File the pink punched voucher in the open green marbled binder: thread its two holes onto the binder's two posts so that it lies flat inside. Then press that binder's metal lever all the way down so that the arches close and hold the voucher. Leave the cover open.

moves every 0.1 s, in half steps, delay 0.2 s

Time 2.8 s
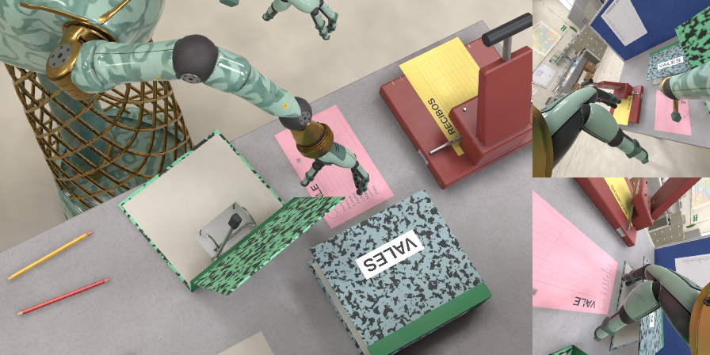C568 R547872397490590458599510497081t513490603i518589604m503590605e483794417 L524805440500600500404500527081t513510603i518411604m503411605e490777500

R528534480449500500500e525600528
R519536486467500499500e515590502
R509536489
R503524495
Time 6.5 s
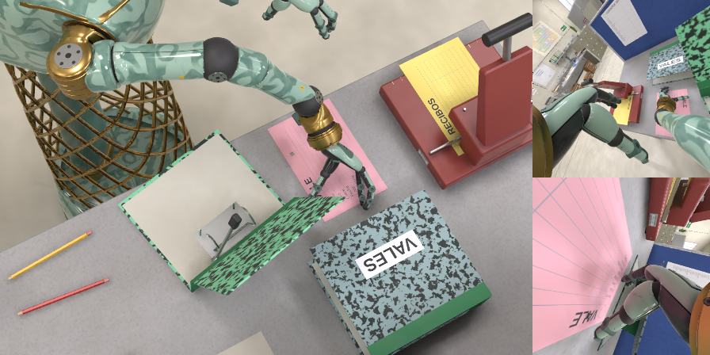C568 R550885396486564424599510490081t513490603i517587605m503590605e491816430 L524805440500600500404500527081t513510603i518411604m503411605e490777500

R467504538e498490504
R470502535e499492501
R473502529e500496497
R483502517e500502494
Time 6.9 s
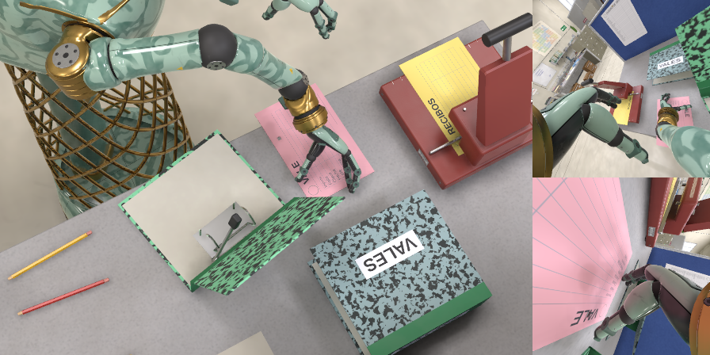C568 R543885404486564424599509490081t513490603i518589604m503590605e490811432 L524805440500600500404500527081t513510603i518411604m503411605e490777500

Ri503502499
R494504502
Ri503503499
R494500502t500504501i501496501m500496500
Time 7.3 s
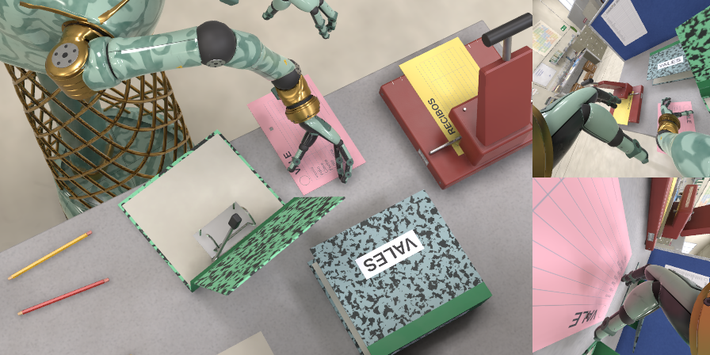C568 R540885408486564424599510490081t513490603i518588605m503590605e490810432 L524805440500600500404500527081t513510603i518411604m503411605e490777500

R493480504500498503500t500511501i500488501m500488500e498486489
R484462509497494505500t500511501m500488500e494468481
R459462529489480512500t500513500m500488500e488458487
R432472552482464522500t500511500i500493499m500488500e488462495
